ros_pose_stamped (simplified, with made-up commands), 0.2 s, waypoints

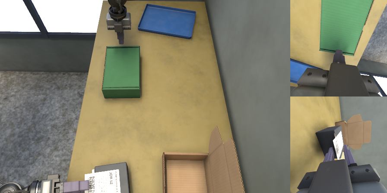R 396 -513 83, 96 17 -24, 24 4 97, 34. L 471 83 143, 0 -7 -100, -100 -4 0, 0. Base. Camera 591 -599 800, -1 51 -86, 100 2 0
right_pose: {position: {x: 0.3964, y: -0.5135, z: 0.0831}, orientation: {x: 0.506, y: 0.603, z: 0.471, w: 0.397}}
right_gripper: {position: 0.0338}
left_pose: {position: {x: 0.4711, y: 0.0829, z: 0.1427}, orientation: {x: 0.720, y: -0.693, z: 0.025, w: 0.025}}
left_gripper: {position: 0.0000}
base: {forward: 0.0000, left: 0.0000, turn_left: 0.000}

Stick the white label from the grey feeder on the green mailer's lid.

right_pose: {position: {x: 0.3964, y: -0.5136, z: 0.0832}, orientation: {x: 0.506, y: 0.603, z: 0.471, w: 0.397}}
right_gripper: {position: 0.0000}
left_pose: {position: {x: 0.4716, y: 0.0829, z: 0.1429}, orientation: {x: 0.720, y: -0.694, z: 0.025, w: 0.025}}
base: {forward: 0.0000, left: -0.0001, turn_left: 0.000}
